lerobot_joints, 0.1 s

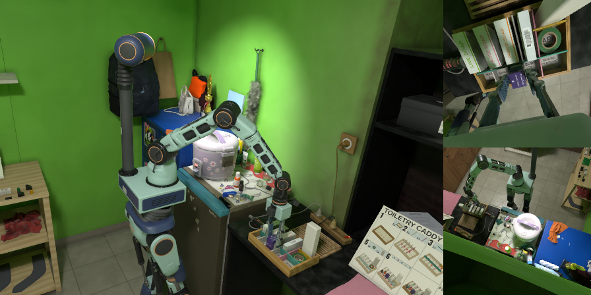R joints 59 47 11 94 -11 39 -42, 369 -416 27, 2 0 -100, -1 -100 0, 45. Torso joints 442. Base. Camera -550 -1229 920, 55 75 -38, 82 -56 8
{"j1.pos": 58.9, "j2.pos": 47.4, "j3.pos": 10.6, "j4.pos": 94.1, "j5.pos": -11.3, "j6.pos": 38.8, "j7.pos": -42.2, "grip.pos": 32, "t1.pos": 441.7, "forward.pos": 0.0, "left.pos": 0.0, "turn_left.pos": 0.0}

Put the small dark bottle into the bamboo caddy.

{"j1.pos": 59.4, "j2.pos": 43.1, "j3.pos": 13.2, "j4.pos": 96.2, "j5.pos": -12.6, "j6.pos": 41.3, "j7.pos": -41.6, "grip.pos": 32, "t1.pos": 442.5, "forward.pos": 0.0, "left.pos": 0.0, "turn_left.pos": 0.0}
